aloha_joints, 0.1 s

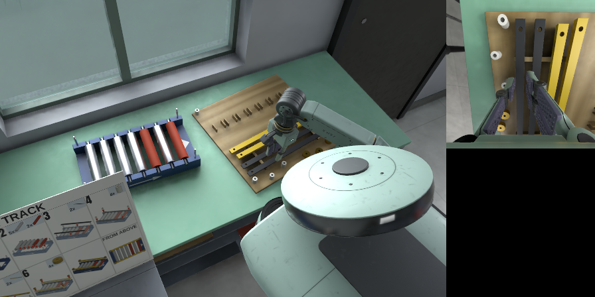R joints 112 105 -64 130 -61 99 -63, 465 -214 61, 1 0 -100, 100 -5 1, 21. Torso joints 604. Base. Camera 34 403 1083, 44 -39 -81, -60 -79 5
[1.949, 1.836, -1.114, 2.265, -1.068, 1.725, -1.100, 0.18, 0.604, 0.000, 0.000, 0.000]

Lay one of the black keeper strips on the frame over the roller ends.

[1.949, 1.835, -1.112, 2.284, -1.065, 1.717, -1.083, 0.22, 0.604, 0.000, 0.000, 0.000]
